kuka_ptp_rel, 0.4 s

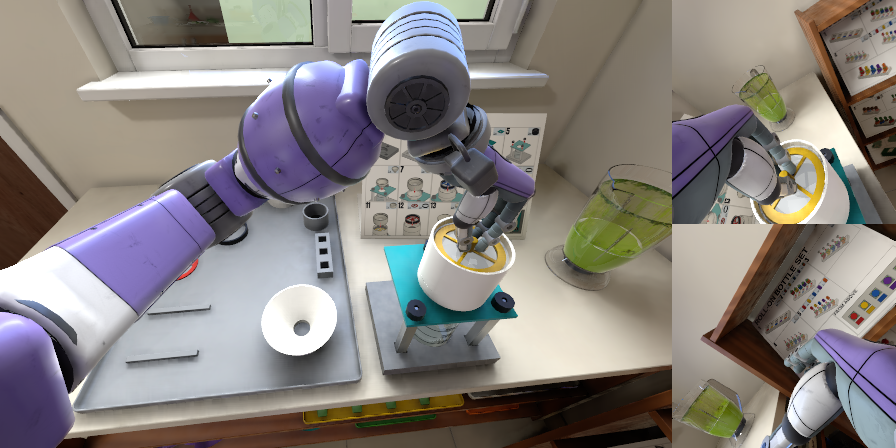R joints -38 16 5 131 67 41 43, 264 -315 94, 98 21 0, 21 -98 0, 96, tips 15 -12 123, 21 106 124, 4 106 125, -13 107 122. L joints 95 24 -49 120 63 -92 30, 450 -31 256, 1 -5 -100, -64 76 -4, 4, tips 14 -37 125, 21 -56 126, 4 -56 125, -12 -51 122. Torso joints 396. Base. Head 24 43. Camera 173 33 500, 66 30 -69, 41 -91 0

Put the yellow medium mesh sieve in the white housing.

L: PTP_REL {A1 -2.29, A2 0.72, A3 -1.12, A4 0.53, A5 -2.04, A6 1.69, A7 -0.64}
L: GRIP(0.0)
